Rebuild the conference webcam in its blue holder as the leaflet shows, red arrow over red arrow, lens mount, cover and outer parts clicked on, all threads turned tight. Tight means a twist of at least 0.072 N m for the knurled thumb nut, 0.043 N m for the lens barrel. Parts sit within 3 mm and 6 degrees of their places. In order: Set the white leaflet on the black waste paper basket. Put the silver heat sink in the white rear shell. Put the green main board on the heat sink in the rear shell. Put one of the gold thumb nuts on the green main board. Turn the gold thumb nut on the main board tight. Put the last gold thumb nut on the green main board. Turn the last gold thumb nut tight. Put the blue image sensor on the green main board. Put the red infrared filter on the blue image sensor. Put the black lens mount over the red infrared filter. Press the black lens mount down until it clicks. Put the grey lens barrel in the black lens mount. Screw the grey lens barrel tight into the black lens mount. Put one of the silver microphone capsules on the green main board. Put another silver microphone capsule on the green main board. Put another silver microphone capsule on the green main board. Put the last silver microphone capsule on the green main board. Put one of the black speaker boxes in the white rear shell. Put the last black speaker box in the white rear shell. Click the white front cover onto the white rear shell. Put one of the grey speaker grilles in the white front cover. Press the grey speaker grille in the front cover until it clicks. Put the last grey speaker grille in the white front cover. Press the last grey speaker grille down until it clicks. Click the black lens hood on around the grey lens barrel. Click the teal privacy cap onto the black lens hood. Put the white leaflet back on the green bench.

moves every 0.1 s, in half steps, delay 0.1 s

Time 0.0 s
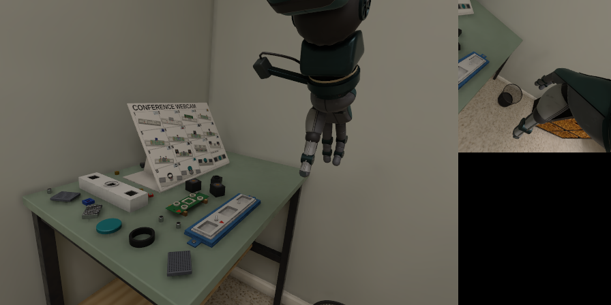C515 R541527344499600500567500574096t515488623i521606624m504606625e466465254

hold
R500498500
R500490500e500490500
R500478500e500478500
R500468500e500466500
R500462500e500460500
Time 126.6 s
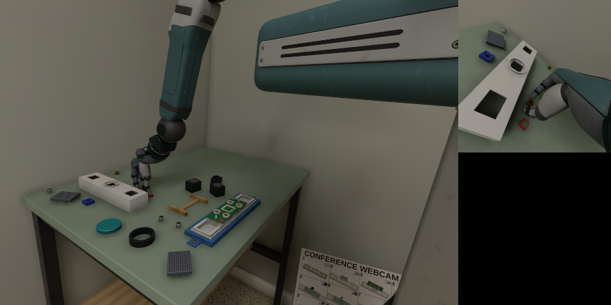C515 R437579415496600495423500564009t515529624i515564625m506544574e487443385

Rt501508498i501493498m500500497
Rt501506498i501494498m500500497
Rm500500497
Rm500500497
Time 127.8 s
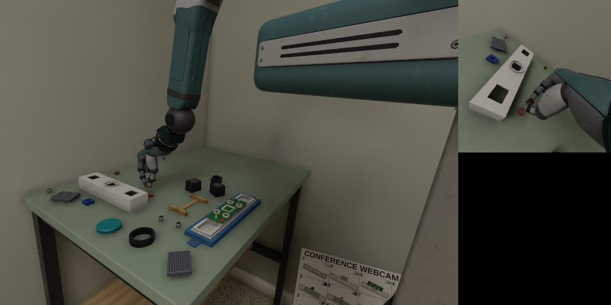C515 R445571410495600495424500565003t516534623i516560624m507544564e489434384

R590498443
R592498442
R592498442498502499500
R590498441
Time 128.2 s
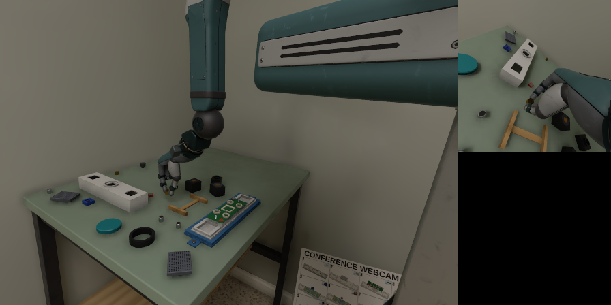C515 R467570396495600495424499565003t516534624i516560624m507545562e490430385

R590498443500502500500
R592498444
R590498443
R579498451498502499500
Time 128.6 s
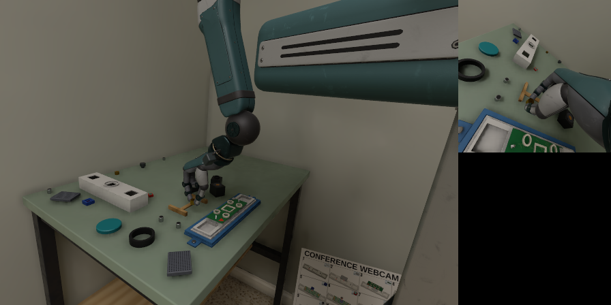C515 R484570385495600496425499566003t516534624i516560624m507545562e490432386

R567500458
R545502471498502499500
R525506484
R510504492500500500500
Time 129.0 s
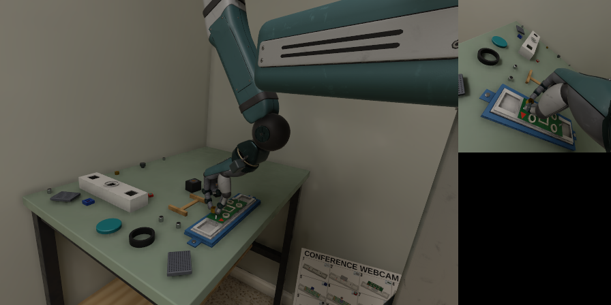C515 R497570376495600495426500568003t516534624i516560624m507545562e490440388

R505502497
hold
hold
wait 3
R502506501501498498500
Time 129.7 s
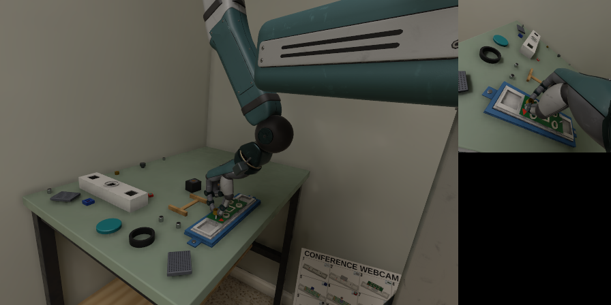C515 R497570376495600496426500567003t516534624i516560624m507545562e490440388

R502510501
R502512501
R500510500
R500506500
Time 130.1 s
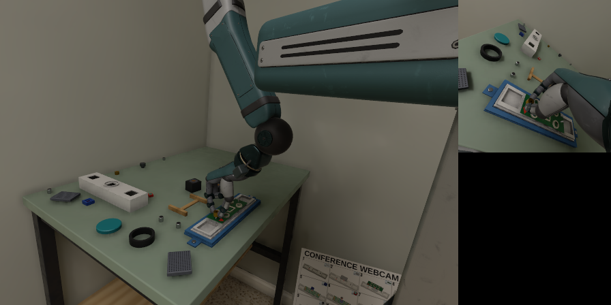C515 R498572376496600496426500567003t516534624i516560624m507545562e490443388

hold
hold
R504500501491520510500
R505502503482542522500
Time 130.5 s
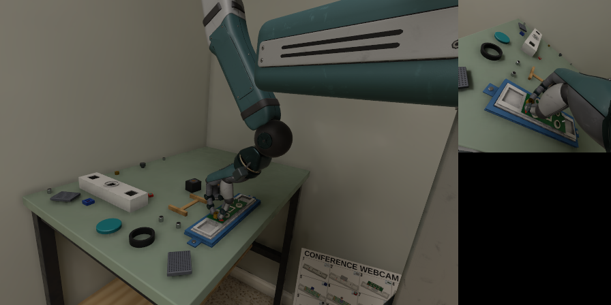C515 R497572376496600496426500567003t516534624i516560624m507545562e489443388

R509502504475556533500
R512502503475562541500t501507498i501493499
R510504501478556544500
R510504501485544540500
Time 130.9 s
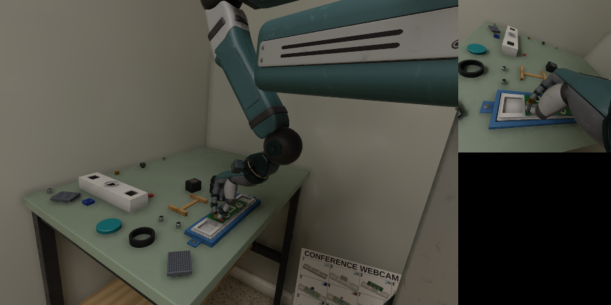C515 R498573376466593486461500592003t515534624i516560625m507545562e492455392

R506502500491524525500t501508498i501492498
hold
hold
Rt502509498i501491497
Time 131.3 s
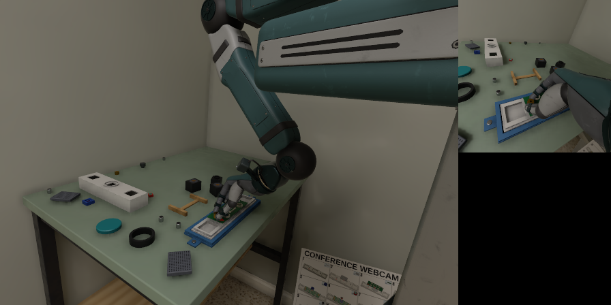C515 R498573376450586487475500597003t515534624i516559625m507545562e493460392

R499502502501498498500t502507498i501493498
R493500502507482483500t500502499i500498499
R489498501514462464500t500499500i500501500
R487498501522444454500t500497500i500503500
